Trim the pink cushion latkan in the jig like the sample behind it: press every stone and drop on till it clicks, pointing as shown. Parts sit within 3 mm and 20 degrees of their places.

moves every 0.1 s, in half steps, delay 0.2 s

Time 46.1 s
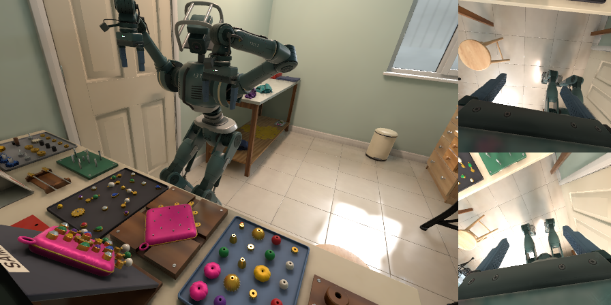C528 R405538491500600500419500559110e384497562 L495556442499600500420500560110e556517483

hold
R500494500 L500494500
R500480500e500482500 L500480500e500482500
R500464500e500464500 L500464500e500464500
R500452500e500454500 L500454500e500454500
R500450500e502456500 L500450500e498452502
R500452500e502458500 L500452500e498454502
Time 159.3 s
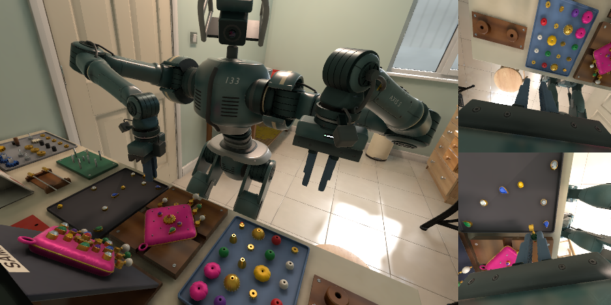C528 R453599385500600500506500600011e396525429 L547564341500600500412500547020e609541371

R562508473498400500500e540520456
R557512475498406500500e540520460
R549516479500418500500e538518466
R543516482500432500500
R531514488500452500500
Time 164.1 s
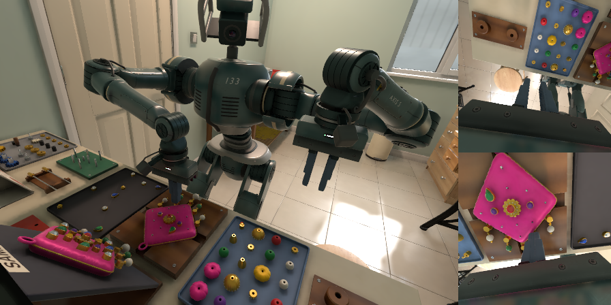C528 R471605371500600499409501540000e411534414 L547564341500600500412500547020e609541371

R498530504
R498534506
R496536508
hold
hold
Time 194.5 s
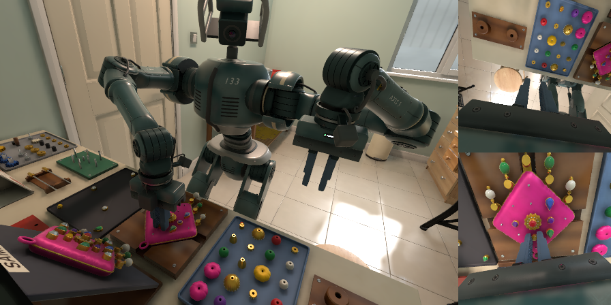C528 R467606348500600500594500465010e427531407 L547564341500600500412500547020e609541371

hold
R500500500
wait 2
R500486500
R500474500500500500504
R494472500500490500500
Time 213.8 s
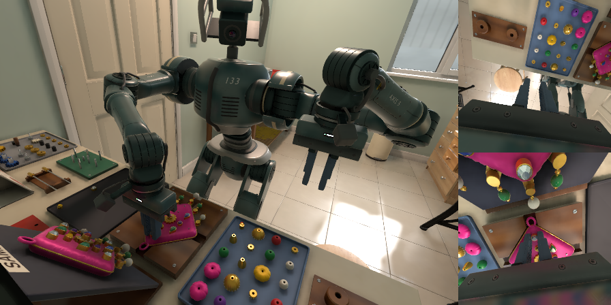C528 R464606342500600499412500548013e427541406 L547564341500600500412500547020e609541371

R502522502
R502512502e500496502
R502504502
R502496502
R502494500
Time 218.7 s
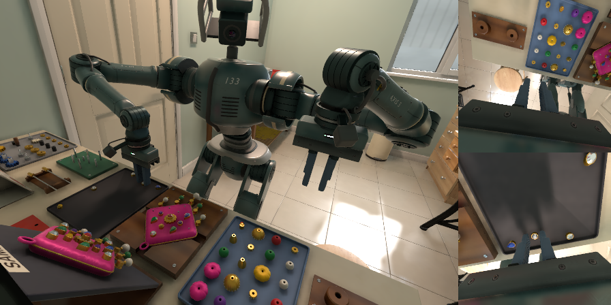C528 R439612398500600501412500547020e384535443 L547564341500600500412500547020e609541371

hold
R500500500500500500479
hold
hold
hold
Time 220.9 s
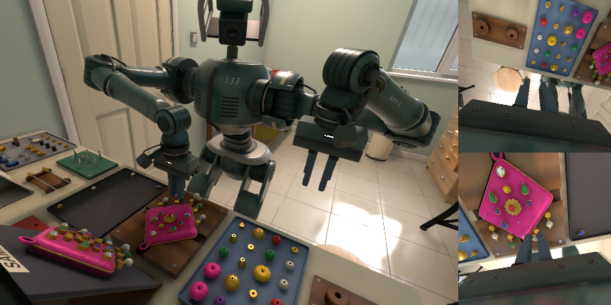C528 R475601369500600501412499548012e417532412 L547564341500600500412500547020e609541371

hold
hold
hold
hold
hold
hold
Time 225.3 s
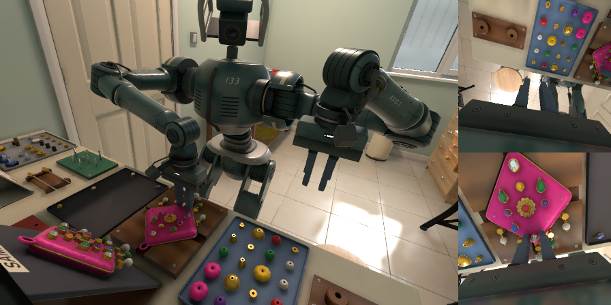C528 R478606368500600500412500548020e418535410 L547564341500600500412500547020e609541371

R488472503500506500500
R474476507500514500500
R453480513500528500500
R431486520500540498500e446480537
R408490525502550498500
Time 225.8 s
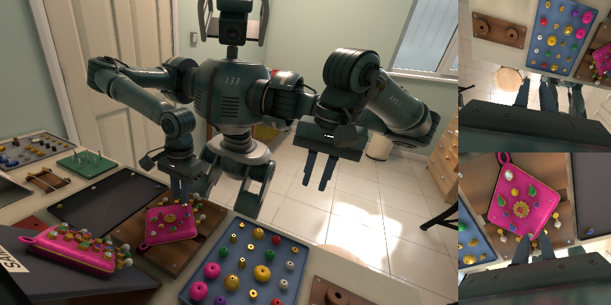C528 R472600369500600500418500557020e413532414 L547564341500600500412500547020e609541371

R394492528502560500500
R382494532502566500500
R378496533500568500500
R376502535500570500500
R376506535502570502500e443496581
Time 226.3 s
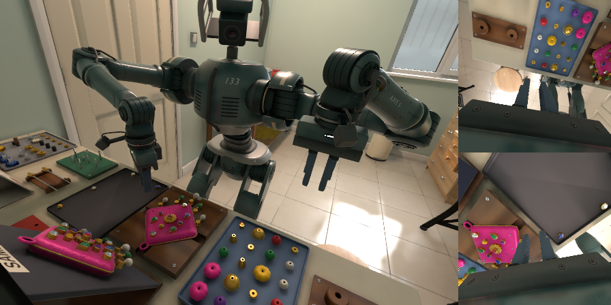C528 R444598377501600500460501592020e393528431 L547564341499600500412500547020e609541371

R380514533502568502500e454498576
R388520530500564500500
R402526527500554500500
R419528524502546502500
R445526517502532502500
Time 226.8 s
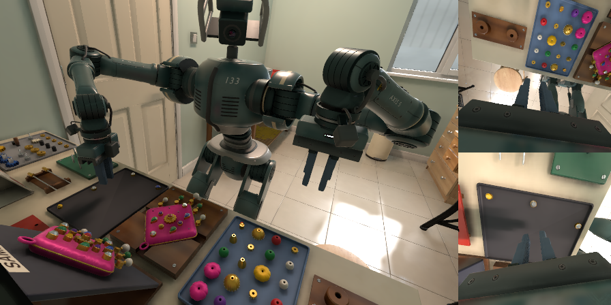C528 R413602385501600500519500598020e381530451 L546564341500600500412500547020e609541371

R465522510500520500500
R482516503500510500500
R494510500
hold
R502502500
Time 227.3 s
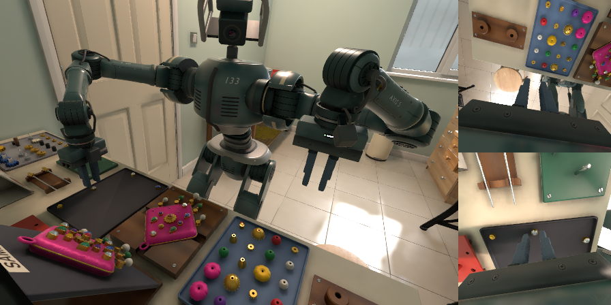C528 R404607387501600500536499593020e379533455 L547564341500600500412500547020e609541371

hold
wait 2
R500504500
R500510500
R500514502
R500516502498500502500
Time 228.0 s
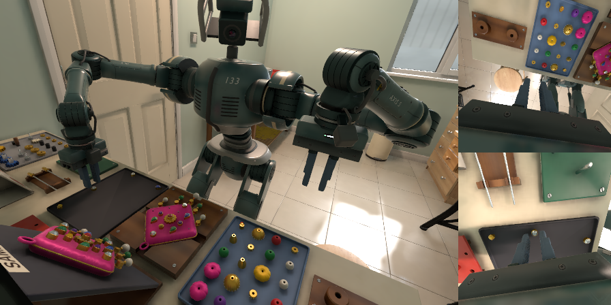C528 R405608387500600500536499593020e379533455 L547564341500600500412500547020e609541371

R500516500
R500512500500500500500
R500508500
hold
hold
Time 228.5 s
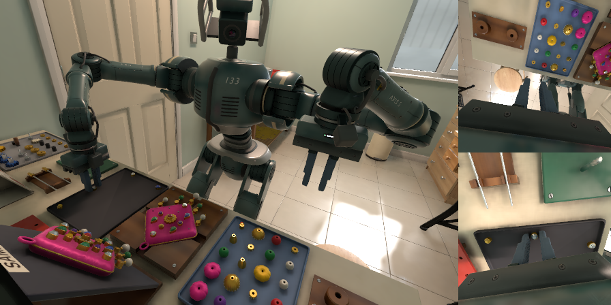C528 R405612388500600500536500593020e379535454 L547564341500600500412500547020e609541371

R500500500500500500479
hold
hold
hold
hold
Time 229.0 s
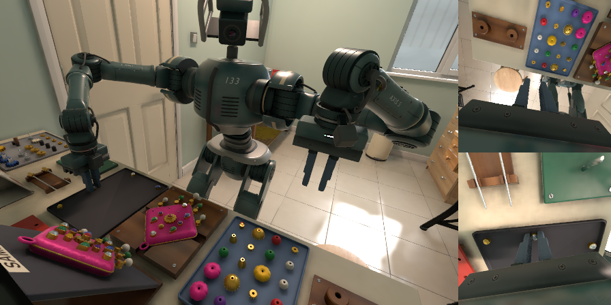C528 R405612388500600500536500593013e379535454 L547564341500600500412500547020e609541371

hold
R500488500
R502474498
R510462493
R523460487500498500500e509472488
R545460478e516474471
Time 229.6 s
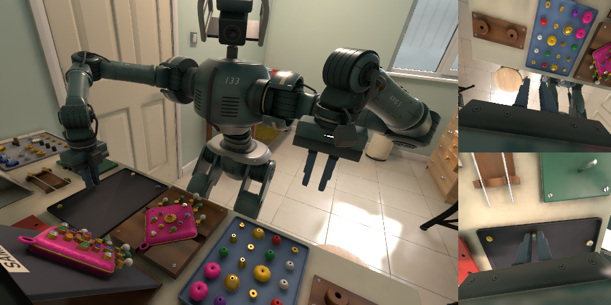C528 R405607387500600500536500593012e379533455 L547564341500600500412500547020e609541371

R564462467500496500500e523478455
R583470456500496500500e534482436
R597480449500496500500e544484424
R607488446500494500500
R611492442500494498500
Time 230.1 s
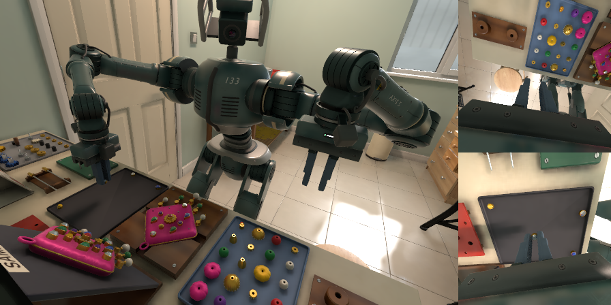C528 R424599378499600500533500595012e387527441 L547564341500600500412500547020e609541371

R613496442498494498500
R615500442498494500500
R615502442498494500500
R613506442
R607510444500496500500e598512439
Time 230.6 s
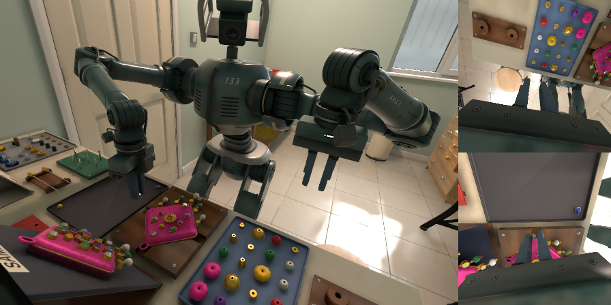C528 R454598363500600500527500596012e407528419 L547564341500600500412500547020e609541371

R601512448498494500500
R589512455498494500500
R574514462
R550512473498498500500
R531510482
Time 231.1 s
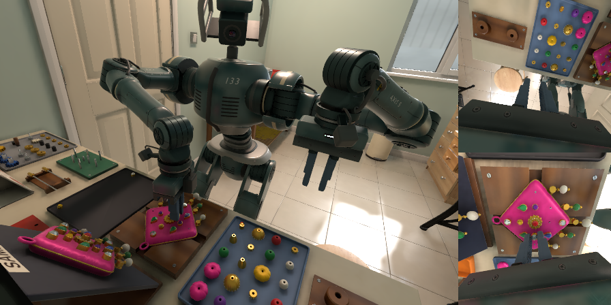C528 R480601350500600500524500597012e431533406 L547564341500600500412500547020e609541371

R513506491
R504504498
hold
hold
hold
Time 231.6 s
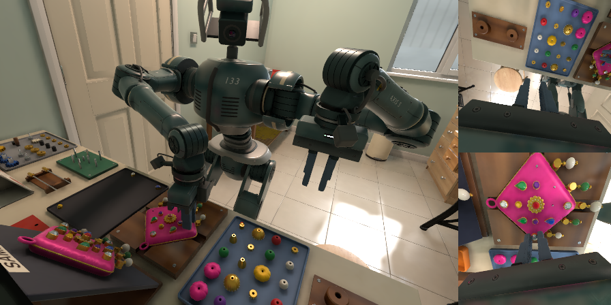C528 R484603348500600499523501597012e436535404 L547564341500600500412500547020e609541371

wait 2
R500504500
R500508502502500498500
R500512502
R498512500
R500510500
R500510500
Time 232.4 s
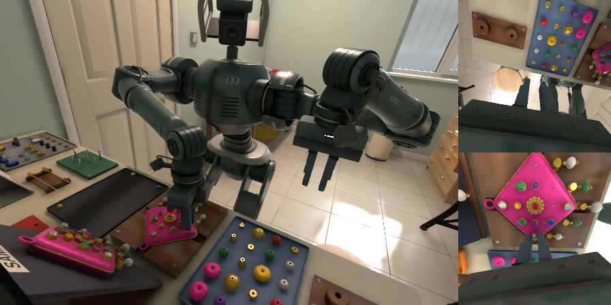C528 R484604348501600501523499597012e436536404 L547564341500600500412500547020e609541371

R500512500
R500516500
R500522500
R500528500
R502532500
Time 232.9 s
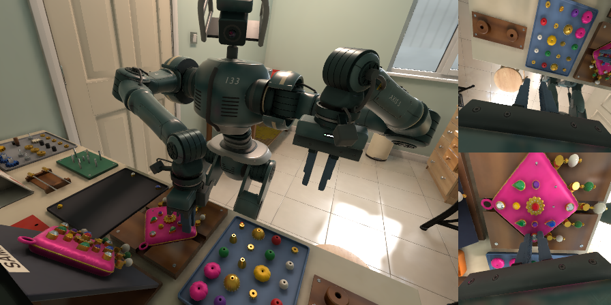C528 R484606348501600500523500597012e436537404 L547564341500600500412500547020e609541371

R502536500
hold
hold
R500530502
hold
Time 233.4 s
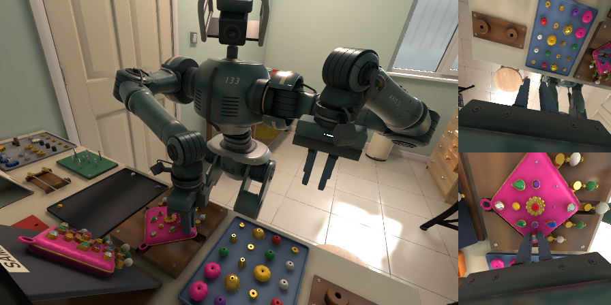C528 R484607348501600500523500597012e436538404 L547564341500600500412500547020e609541371

hold
R500522500
R500512500
R500504500
R500496500
R500494500
R500492500
hold
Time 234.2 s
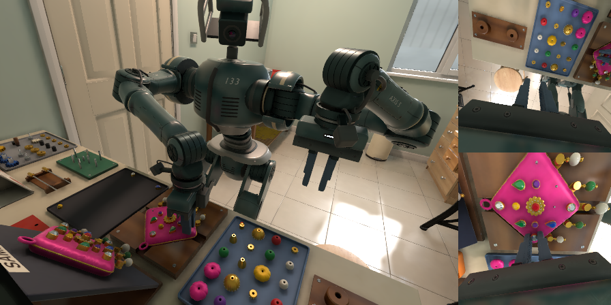C528 R484606348501600500523499597012e436537404 L547564341500600500412500547020e609541371

hold
hold
R500502500
R500506500
hold
R500502500500500502510
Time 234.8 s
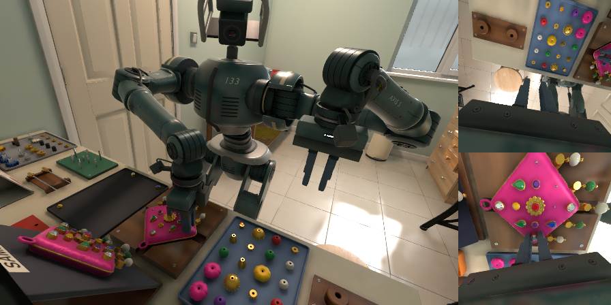C528 R484606348501600500523500597012e436537404 L547564341500600500412500547020e609541371

R500500500500500502507
hold
hold
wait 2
R500488500
R500476502500498500500
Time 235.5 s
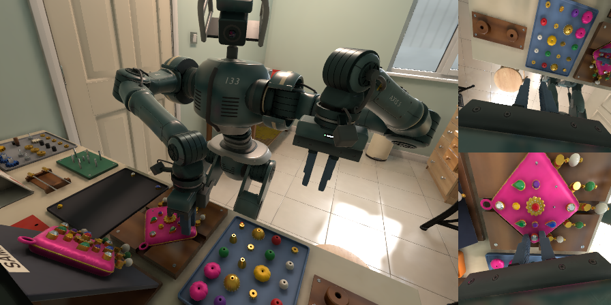C528 R484606348500600500523500597019e436537404 L547564341500600500412500547020e609541371

R491472510500494500500
R479478523500486500500
R460484540500476498500
R445486557500464498500
R428490576502454500500
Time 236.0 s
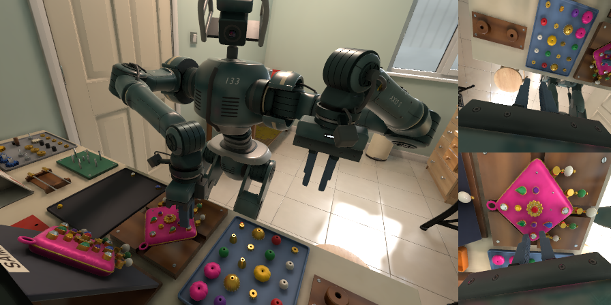C528 R481601351500600500515500599019e428533407 L547564341500600500412500547020e609541371

R415490589502446500500
R406494599502440500500e390480574
R402496603500436500500
R400502607500434500500
R400506607502436500500
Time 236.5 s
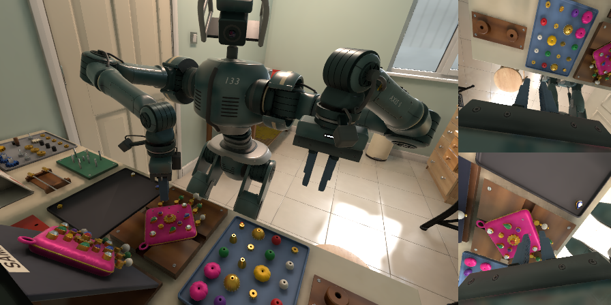C528 R459598373500600500469500595019e400528424 L546564341499600500412499547020e609541371

R402514601502438502500
R409522595502440502500
R421528584502448500500e450516603
R432530570502458500500
R451528549502470500500
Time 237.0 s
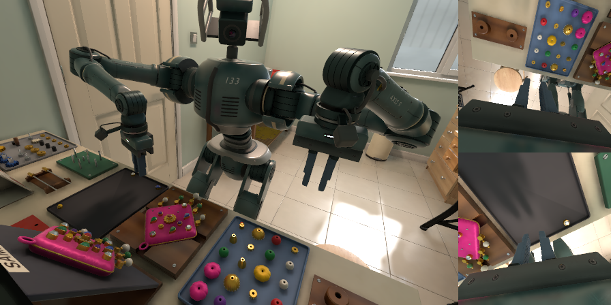C528 R434601399501600499423501564019e380531453 L547564341499600500412499547020e609541371

R470524530502482502500
R487518515502490502500
R496510504
R498504500500500500500
hold
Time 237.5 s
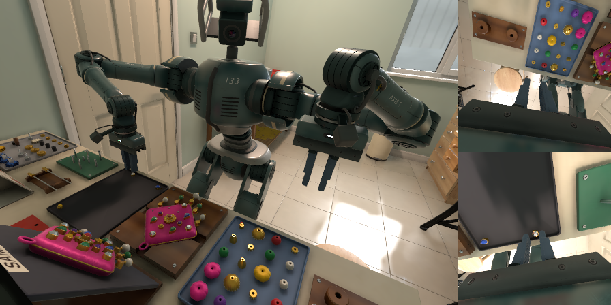C528 R425607409500600500411500546019e376534463 L547564341500600500412500547020e609541371

hold
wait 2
R500506500
R502512500
R502516502
R500516502
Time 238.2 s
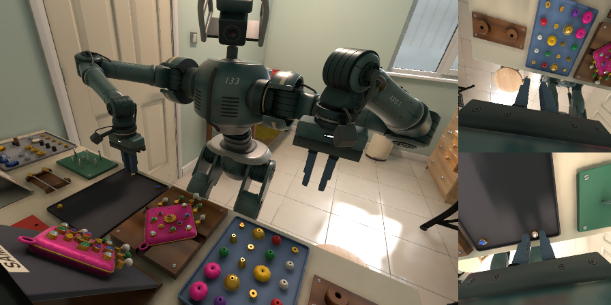C528 R425608409500600500412500547019e376535463 L547564341500600500412500547020e609541371

R500514500
R500512500
R500508500
R500504500
hold
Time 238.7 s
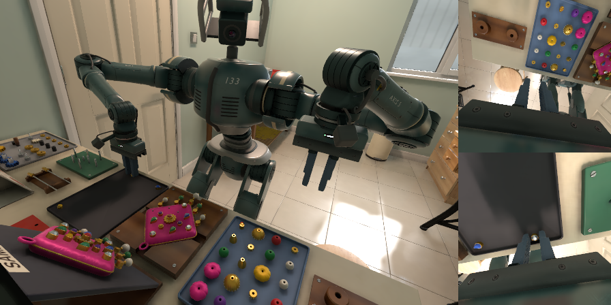C528 R425612409500600500412500547019e376537462 L547564341500600500412500547020e609541371

R500500500500500500480
hold
hold
hold
hold
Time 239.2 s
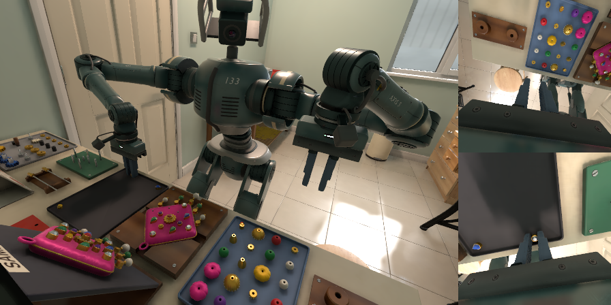C528 R425612409500600500412500547012e376537462 L547564341500600500412500547020e609541371

hold
R500488500
R502474498
R509462486500506500500
R518458471500514500500
R533458448500524500500e523472439
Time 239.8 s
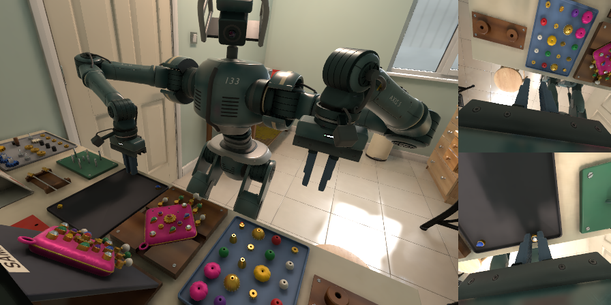C528 R426608408500600500412500548012e377535462 L547564341500600500412500547020e609541371

R548462427500534500500e535470416
R563472405500544500500e550478395
R572484392500550500500e562486387
R574496388500552500500
R574506388498552500500
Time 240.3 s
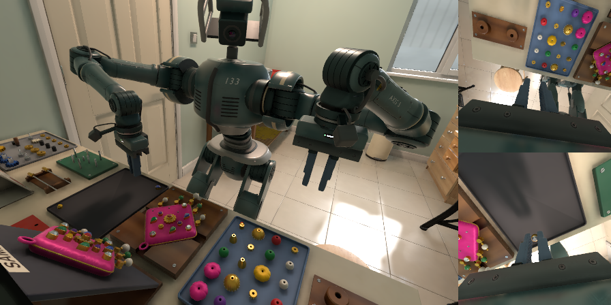C528 R440599388500600501433499574012e387529439 L547564341500600500412500547020e609541371

R568512400498548500500
R557516415498540500500
R539514438498530500500
R524512461498518500500
R509508480498508500500
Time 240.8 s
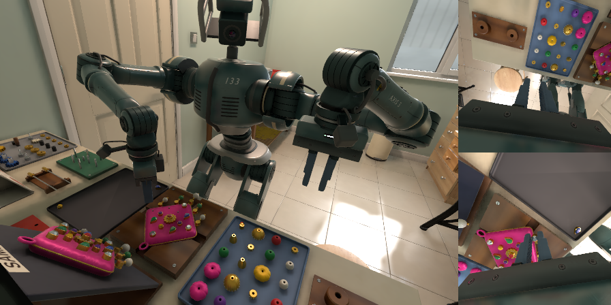C528 R456601364500600501467499594012e407532418 L547564341500600500412500547020e609541371

hold
hold
hold
R500502500
hold
hold
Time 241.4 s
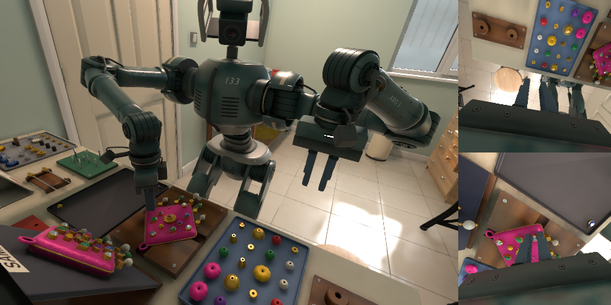C528 R457602361500600500471500596012e409533416 L547564341500600500412500547020e609541371

hold
R500504502
R500508502
R500510502500502502500
R500510500
R500510500
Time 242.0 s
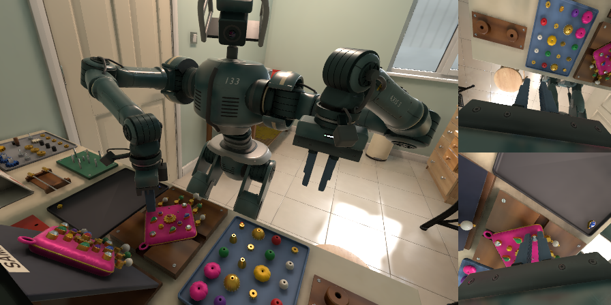C528 R457604361500600500471500596012e409534416 L547564341500600500412500547020e609541371

R500510500
R500512500
R500516500
R500522500
R500528500
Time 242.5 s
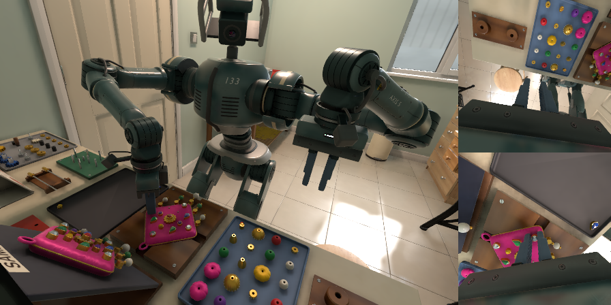C528 R457606361499600500472500596012e409534416 L547564341499600500412500547020e609541371

R500534500
R500536500
hold
hold
hold
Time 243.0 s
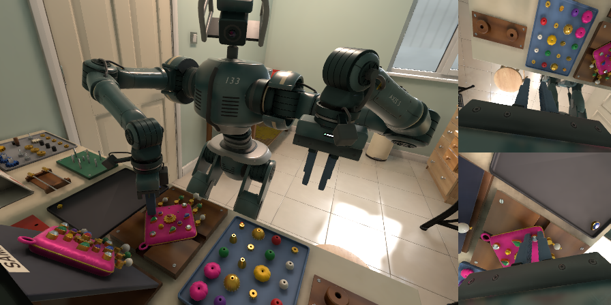C528 R457606361499600499471500596012e409535416 L547564341499600500412500547020e609541371

R500522500
R500512500
R500504500
R500498500
R500494500
R500492500
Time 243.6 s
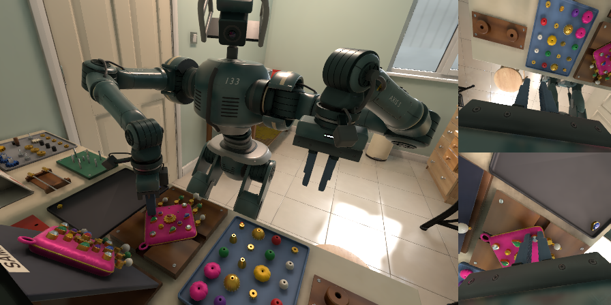C528 R457606361499600500471500596012e409535416 L547564341500600500412500547020e609541371

R500494500
hold
hold
R500502500
R500506500
hold
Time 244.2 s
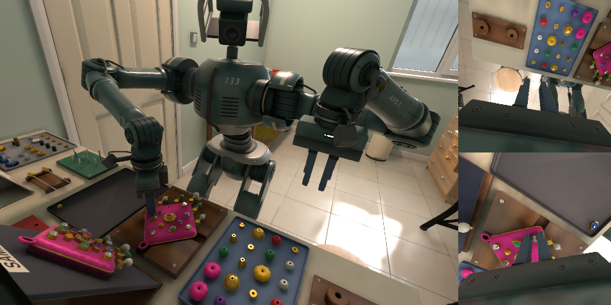C528 R457605361499600500471500596012e409534416 L547564341500600500412500547020e609541371

R500502500500500498510
R500502500500500498508
hold
hold
R500500500
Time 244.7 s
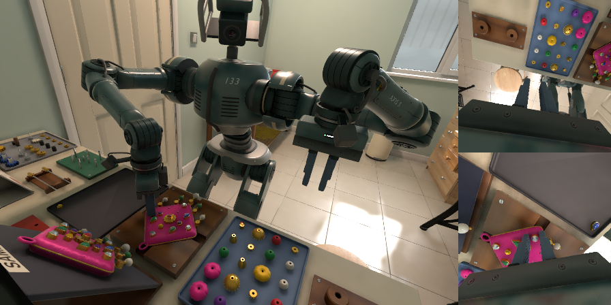C528 R457606361500600500471500596020e409535416 L547564341500600500412500547020e609541371

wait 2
R500486500
R500474502500500500496
R497472512
R495478526500502502500e485476515
R489486547500506500500e470472528
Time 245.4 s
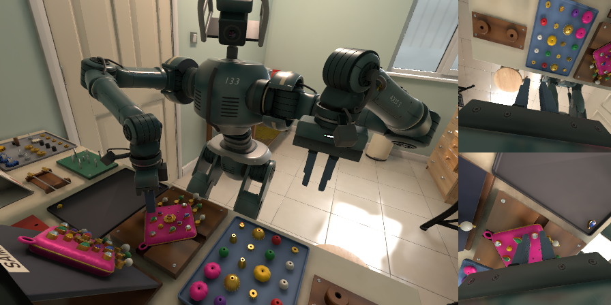C528 R457602362500600500471500596016e408533417 L547564341500600500412500547020e609541371

R484492567500510500500e458480538
R481502583500512500500e451488545
R481510589500514500500e451490549
R481520587500512500500
R482524575500510500500
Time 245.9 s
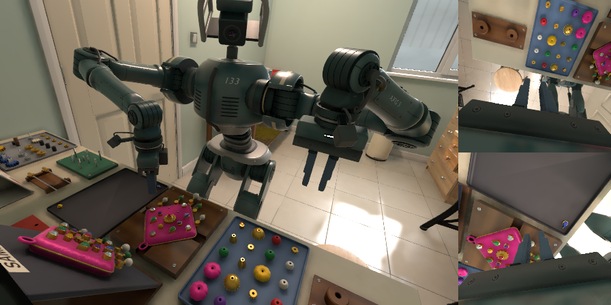C528 R453601380499600499480501598016e397528427 L547564341500600500412500547020e609541371

R487526555502508498500
R492524536502506498500
R497516518
R498510506
hold
